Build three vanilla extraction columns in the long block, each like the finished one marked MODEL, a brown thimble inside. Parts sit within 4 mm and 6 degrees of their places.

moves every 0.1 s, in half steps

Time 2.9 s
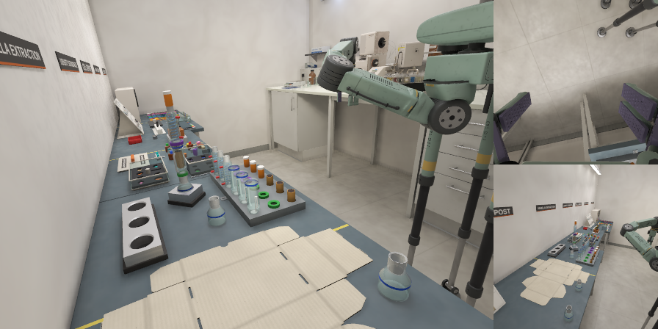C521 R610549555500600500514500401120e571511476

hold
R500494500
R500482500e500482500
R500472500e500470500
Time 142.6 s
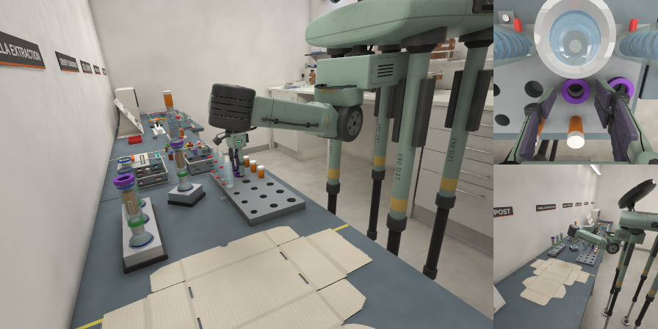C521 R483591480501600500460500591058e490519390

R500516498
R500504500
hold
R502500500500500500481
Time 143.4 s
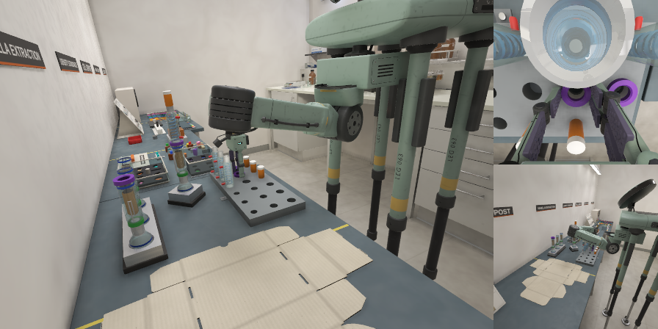C521 R483592479500600500460500591042e489520390

hold
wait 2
R500478500
R500452500e508482498
R498422498e514470494
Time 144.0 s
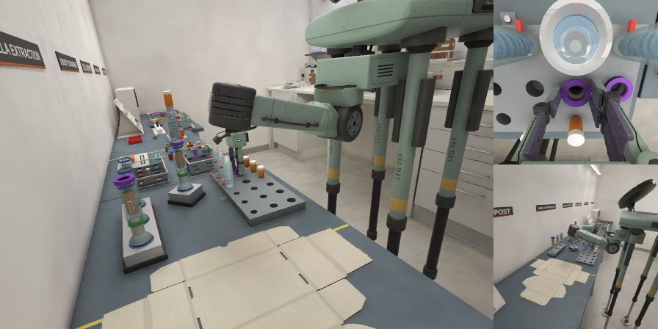C521 R483588480500600501460500591042e490518390

R496406490e520464492
R490398476498502500500e526466482
R482402460498504500500
R472406442500506500500
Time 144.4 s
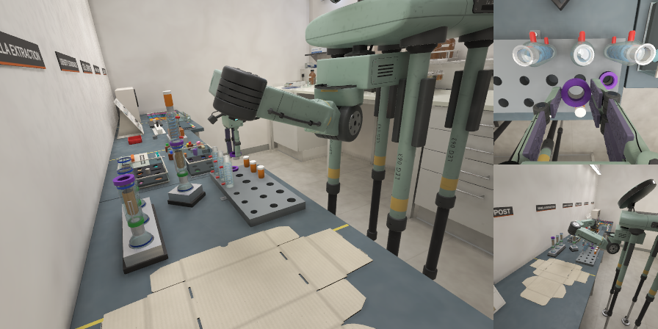C521 R481568475500600500461500592042e496511386

R464418428500506500500
R456430418498506500500
R450440412498508500500
R446446408498508498500
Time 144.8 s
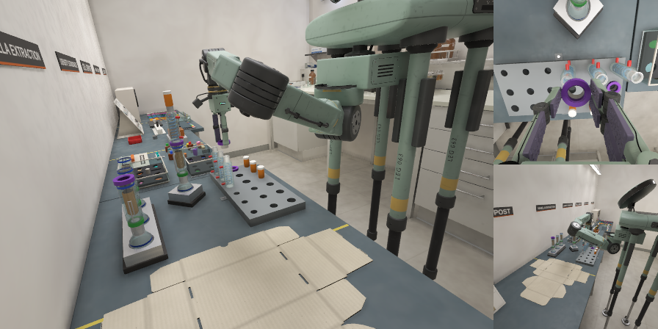C521 R474554462500600500464500593042e505510376

R444450408498508500500e528512470
R440450410498508500500e524504478
R438452414500508500500e532478486
R432458414500508500500e528472492
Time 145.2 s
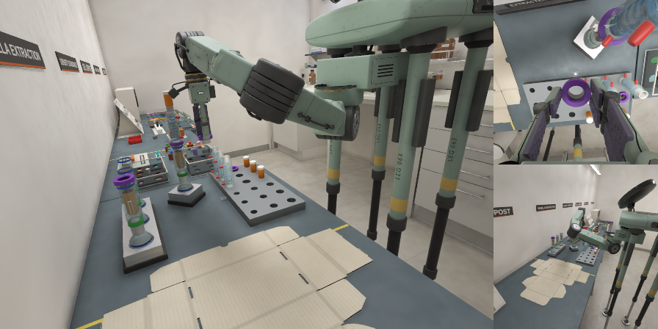C521 R461542441501600501471500596042e511510371

R426464414498510502500e512486498
R420480416498510502500
R416492418498510502500
R414500420498510502500
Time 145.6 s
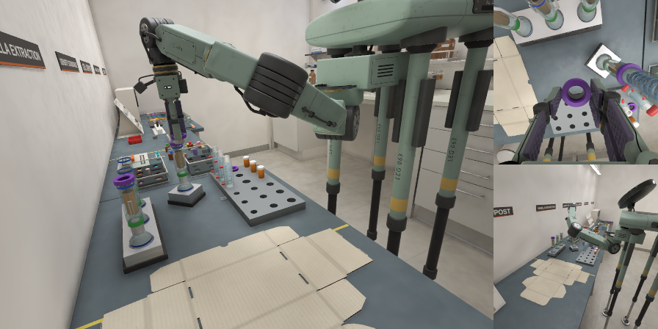C521 R445537423501600501477499597042e511509372

R410502424498508502500e480488522
R406502426498508502500e472484532
R406500430498508502500e460492540
R414506440498508502500
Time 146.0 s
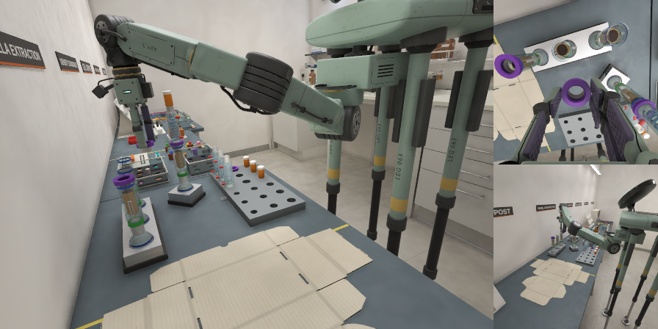C521 R427537408501600501483499599042e505508378

R428512454498508502500
R454526472
R476534486
R490528496
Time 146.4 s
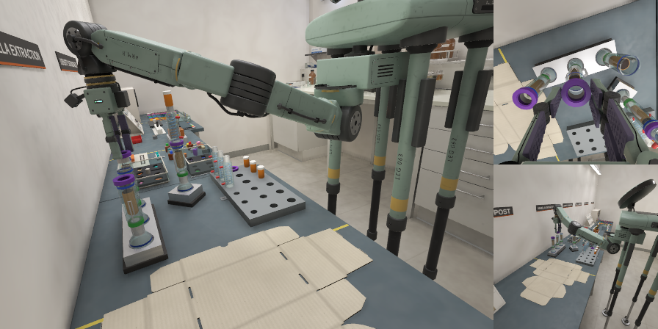C521 R416541401500600500487500599042e499510383

hold
hold
hold
R500502500
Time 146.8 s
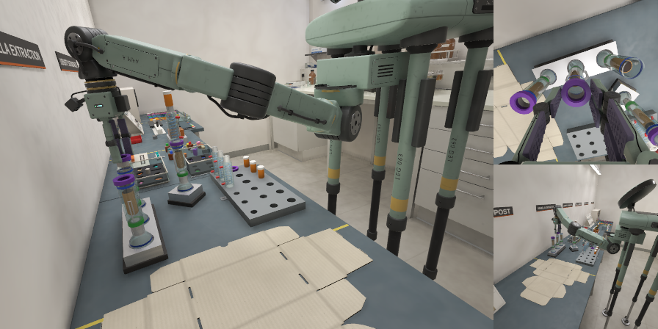C521 R416542401500600500487500599042e499511382

R500504498
R500508498
R500510500
R500512500
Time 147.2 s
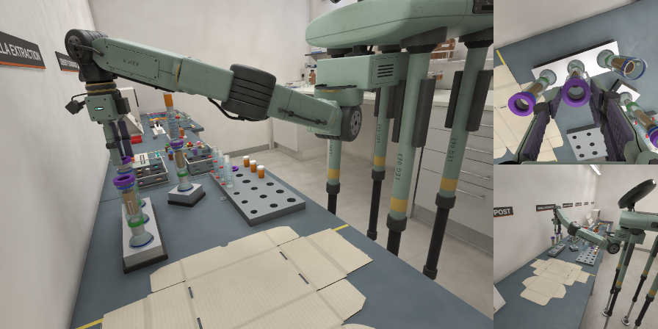C521 R416544401500600500487500599042e499511382

R500510500
R500510500
R500510500
R500510500
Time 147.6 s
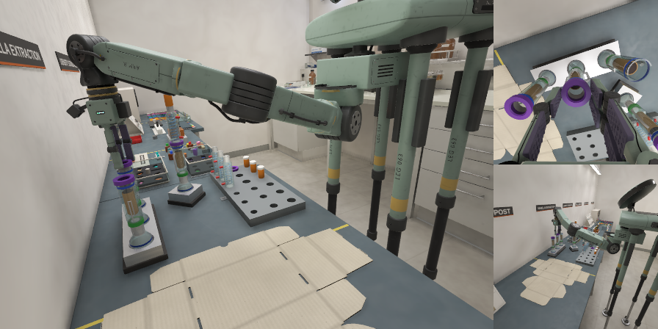C521 R416546401500600500487500599042e499512381

R500508500
R500508500
R500506500
hold
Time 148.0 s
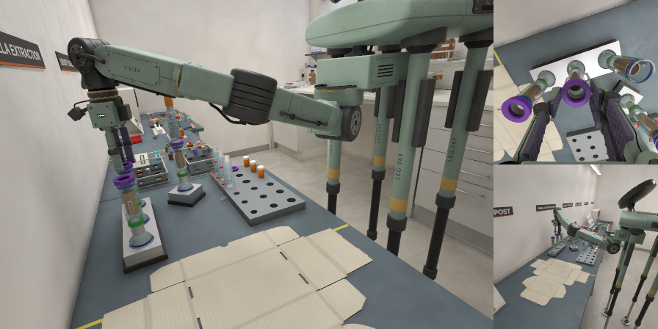C521 R416548401500600500487500599042e500513380

hold
hold
R500500500500500500513
hold
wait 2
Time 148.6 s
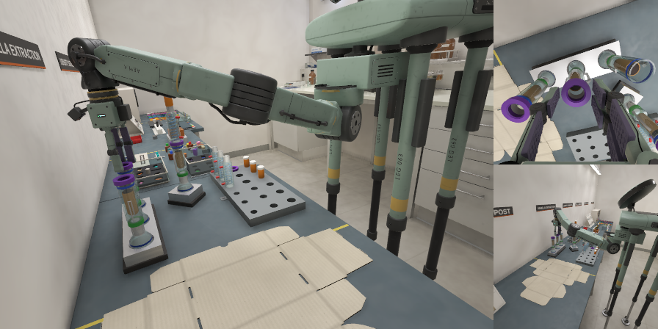C521 R416548401500600500487500599052e500513380

hold
hold
R502490500
R504472502
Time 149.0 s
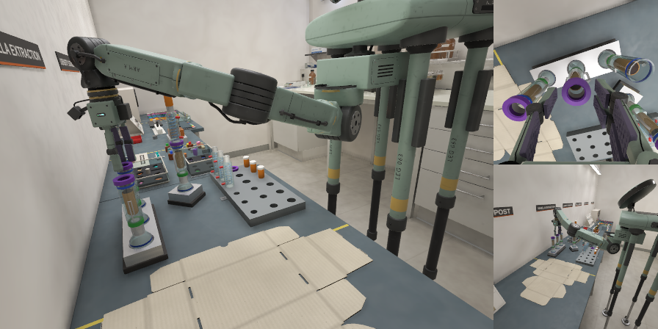C521 R416546401500600500487500599055e500513380

R514460506
R530464510
R556482518
R582502526
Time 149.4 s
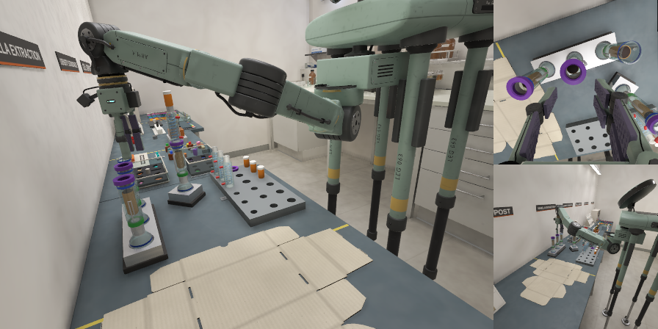C521 R424541404500600500487500599055e504509378

R596516534
R604522538
R602524546
R598524552
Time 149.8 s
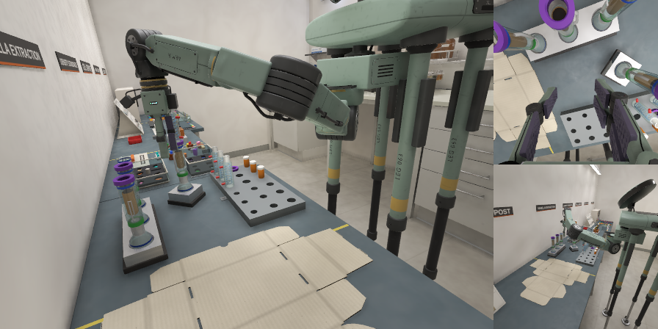C521 R445545412499600499487501599055e517510367

R594524560
R590526566502498498500e528508480
R582526572
R576526580
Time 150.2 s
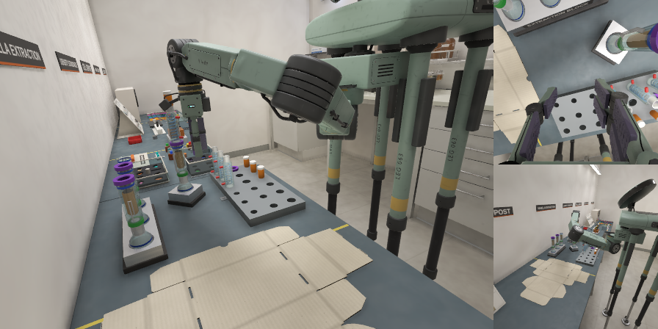C521 R463550426499600499486501599055e524511363

R568526588
R558526594
R550526600
R542526602
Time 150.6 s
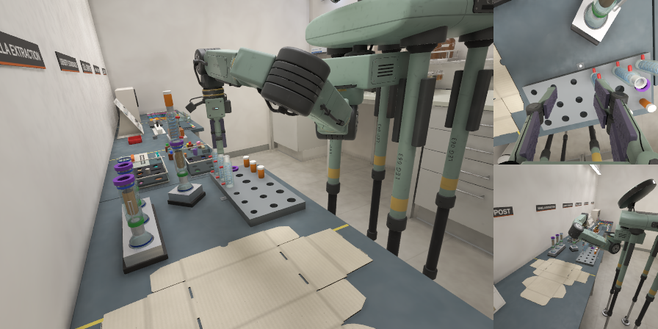C521 R474556445500600499486501599055e520508366

R534524608e428502550
R522522608502498500500e414518558
R514530608e414514568
R504544602e424506572
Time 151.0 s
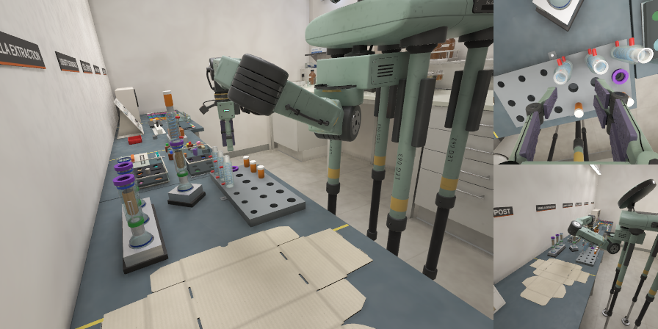C521 R478561467500600499485500599055e504508378

R500558594e420534572
R494570588e424548570
R492576584e434544570
R490576580
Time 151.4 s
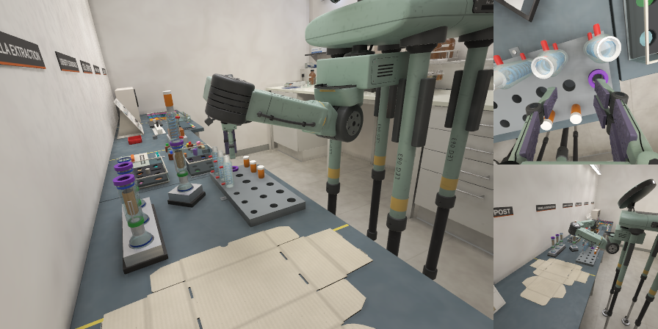C521 R478576485500600499485501599055e489515394

R492566570
R494554556
R494532534
R496514516
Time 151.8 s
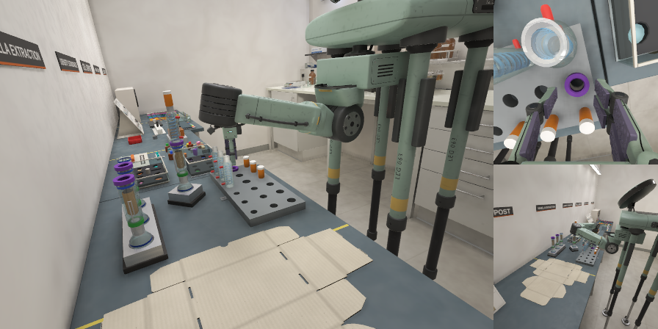C521 R476585495500600500485500599055e482519405

hold
R500500498
hold
R500510500
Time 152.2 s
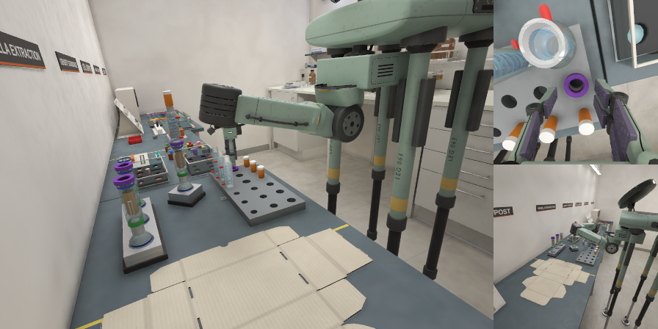C521 R476585495500600500485500599055e482519405

R498526500
R498536500
R500534498
R500522498
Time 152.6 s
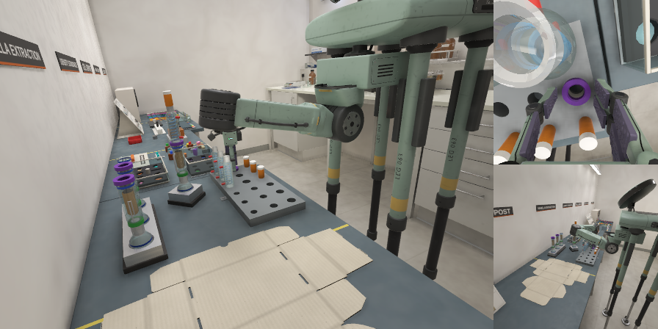C521 R476592495500600500485500599055e481522405

hold
hold
R500500502500498500484
hold
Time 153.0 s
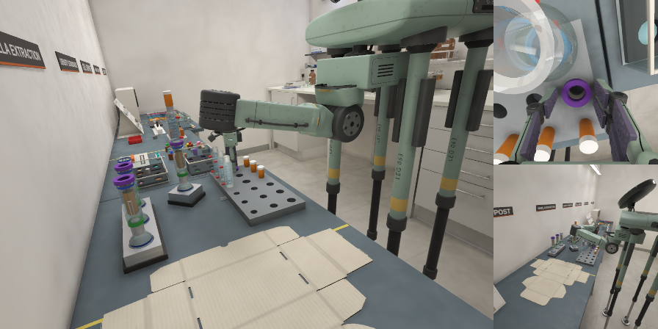C521 R476592495500600500484500599051e481522405

R500500500
hold
hold
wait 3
R500478500
